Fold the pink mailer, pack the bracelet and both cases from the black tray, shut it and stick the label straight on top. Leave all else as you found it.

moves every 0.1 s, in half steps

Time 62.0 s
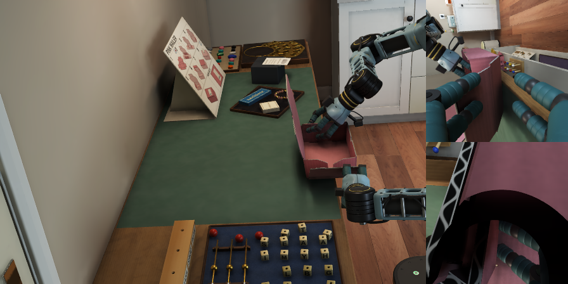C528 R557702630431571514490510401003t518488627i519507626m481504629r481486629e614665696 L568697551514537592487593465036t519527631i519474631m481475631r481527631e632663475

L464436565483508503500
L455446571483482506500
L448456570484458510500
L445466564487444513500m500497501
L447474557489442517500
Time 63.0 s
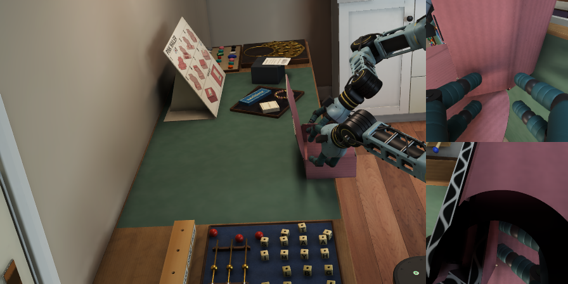C528 R557702630431571514490510401003t518488627i519507626m481504629r481486629e614665696 L552685575470563571493573432035t519527631i519476631m481474631r481527631e620660479

Rt500515493i500486495r500537472 L503506540443498506500
L502512533436498505500i500496501
L502516527432498506500
L502516521431500507500
L503518517432500506500i500498500
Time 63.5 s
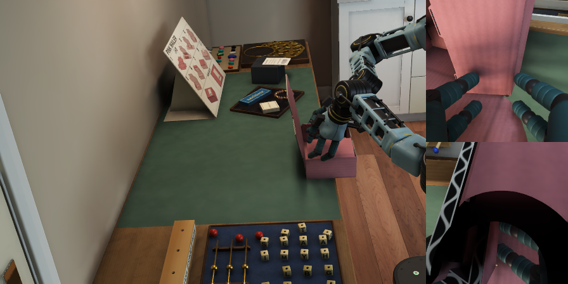C528 R557702630431571514490510401003t518488627i519507627m481504629r481486629e614665696 L552688580466586538491538408038t519527631i519473632m481474631r481527631e603660493

L503518514434500505500e428468584
L503522511439498505500t500494500i500505500m500506500r500494500
L503528508458500503500
L503536506480500503500t500494500
Rr500538470 L503540500494500509500t500499500i500507500m500506500r500494500
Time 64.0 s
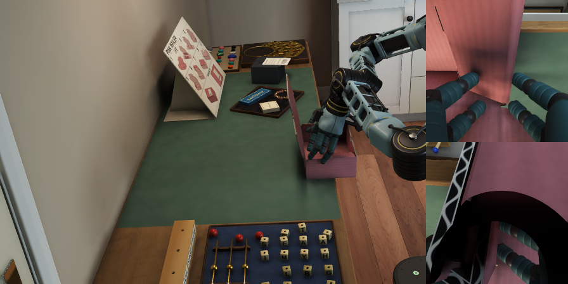C528 R557702630431571514490510401003t518488627i519507627m481505629r481486629e614665696 L552694582462592504490500400033t519523632i519474632m481479631r481521631e592656507

L504542499501500516500i500507499m500506500r500494500
Rr500537471 L507536496503500525500t500499499i500502499m500506500r500499500
L508536497503500531500m500506500
L510530496503502537500m500506500
L511522494503502537500m500506500
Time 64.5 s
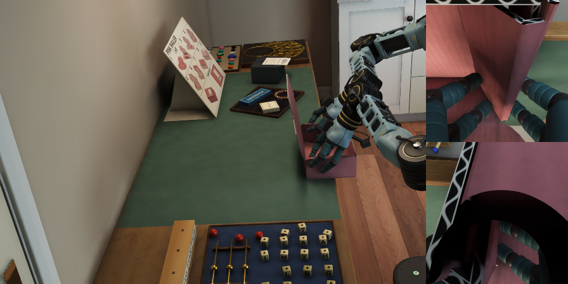C528 R557702630431571514490510401003t518488627i519507627m481505629r481486629e614665696 L552700581442581505491500400029t519522631i519476631m481488631r481521632e595660504

L510516493503502534500i500499500m500506500
L508510491503500525500t500494498i500509498m500509496r500489496
L506506491501500518500t500483494i500525491m500524486r500473488
L504504493501500510500t500475488i500538480m500536473r500462477
Ri500487495 L503500494i500531482m500535474
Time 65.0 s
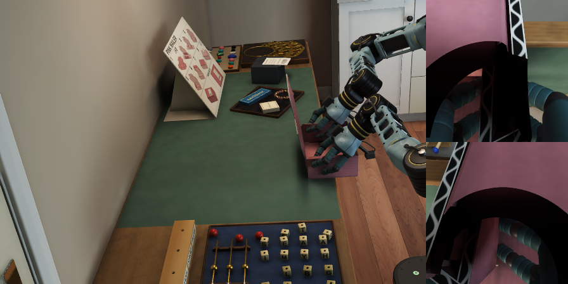C528 R557702630431571514490510401003t518488627i519507627m481505629r481486629e614665696 L553701579430571506491500400003t519512627i519492626m481493629r481512629e598663500

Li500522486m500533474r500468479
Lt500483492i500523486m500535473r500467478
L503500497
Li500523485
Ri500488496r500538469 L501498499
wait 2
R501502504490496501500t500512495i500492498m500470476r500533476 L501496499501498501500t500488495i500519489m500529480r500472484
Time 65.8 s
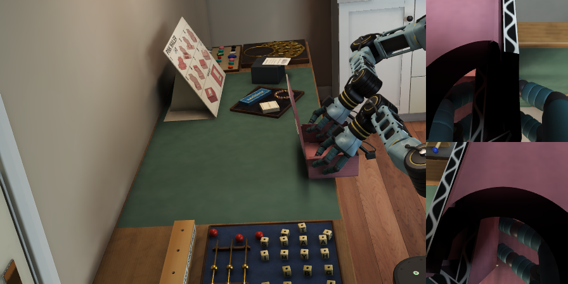C528 R557702630431571513491510401003t518488627i519507627m481505629r481486629e614665696 L553701579430571507490500400003t519511627i519492626m481493630r481512629e599663500

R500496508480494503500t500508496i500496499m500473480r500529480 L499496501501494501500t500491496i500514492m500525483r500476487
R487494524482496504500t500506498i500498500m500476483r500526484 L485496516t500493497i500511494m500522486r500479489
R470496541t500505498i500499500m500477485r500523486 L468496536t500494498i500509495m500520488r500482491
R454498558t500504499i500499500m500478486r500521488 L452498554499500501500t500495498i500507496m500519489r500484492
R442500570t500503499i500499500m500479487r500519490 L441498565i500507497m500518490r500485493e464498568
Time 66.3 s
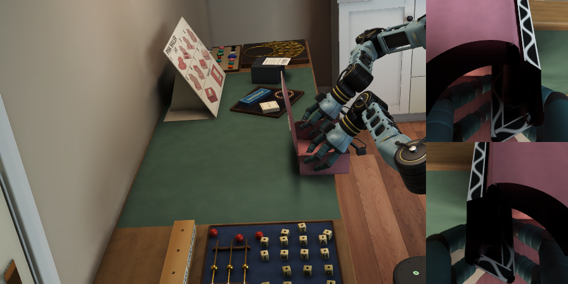C528 R552701636430571505493501400005t518488627i519509628m481507630r481488628e620662704 L548701584429570505493500400005t519513628i519492626m481492630r481512629e595664506

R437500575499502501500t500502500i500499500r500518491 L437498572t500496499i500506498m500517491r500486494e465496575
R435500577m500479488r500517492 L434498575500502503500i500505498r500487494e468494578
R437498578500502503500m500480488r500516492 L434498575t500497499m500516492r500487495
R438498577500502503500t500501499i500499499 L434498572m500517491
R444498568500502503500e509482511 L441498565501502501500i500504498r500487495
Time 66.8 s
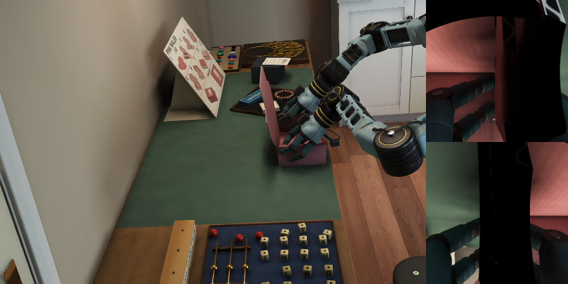C528 R537701654429570505493500400007t518487628i519510629m481507630r481488628e625658709 L532701602429570505492499400005t519513628i519492626m481492630r481512629e589663523

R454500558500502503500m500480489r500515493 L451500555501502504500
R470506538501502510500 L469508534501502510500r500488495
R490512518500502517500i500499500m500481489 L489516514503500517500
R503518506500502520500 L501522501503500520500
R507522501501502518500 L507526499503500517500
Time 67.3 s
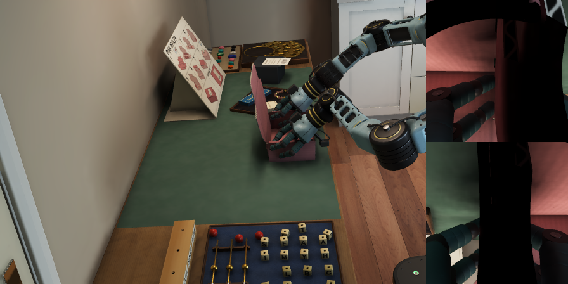C528 R532702660422563506492500400007t518487627i519510628m481508630r481488628e627658710 L527702609422562507491500400005t519513628i519492626m481492630r481512629e588663531

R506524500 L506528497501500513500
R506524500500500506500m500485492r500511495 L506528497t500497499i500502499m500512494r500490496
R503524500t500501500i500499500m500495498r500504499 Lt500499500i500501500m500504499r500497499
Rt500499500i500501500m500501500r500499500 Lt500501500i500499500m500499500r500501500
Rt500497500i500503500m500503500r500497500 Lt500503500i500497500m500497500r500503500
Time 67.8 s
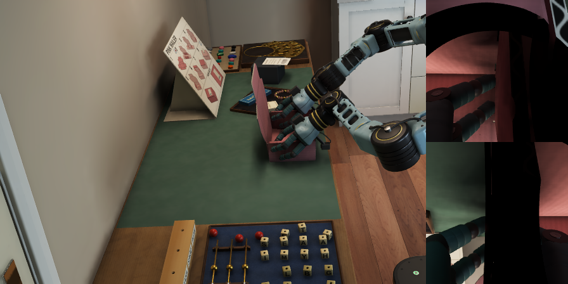C528 R532703660421561506492500400008t518487627i519511629m481509630r481486628e628659710 L528703609421561506492500400008t518515629i519491626m481491630r481514630e588664531

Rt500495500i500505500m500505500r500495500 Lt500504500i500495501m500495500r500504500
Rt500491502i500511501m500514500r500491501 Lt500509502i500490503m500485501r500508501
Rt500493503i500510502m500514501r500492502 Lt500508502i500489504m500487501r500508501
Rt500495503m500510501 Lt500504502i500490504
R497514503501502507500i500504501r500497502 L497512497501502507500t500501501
